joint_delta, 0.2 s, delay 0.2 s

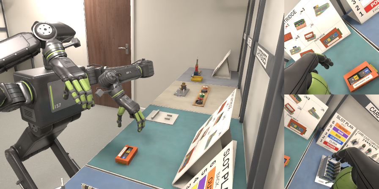R joints 123 48 -76 116 -88 101 -112, 401 -169 307, 0 0 -100, 100 0 0, 96, tips 15 -12 123, 21 106 124, 4 106 125, -13 107 122, -28 104 102. L joints 101 27 -89 121 65 -100 103, 432 64 120, 0 1 -100, -98 -22 0, 80, tips 15 1 125, 23 -94 125, 6 -95 125, -10 -40 66, -22 -39 60. Torso joints 319. Base. Camera 908 -569 538, -52 79 -33, 84 55 1

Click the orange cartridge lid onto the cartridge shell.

L506503497502506502499501t500500500m500500500r500500500l500500500 B500500500
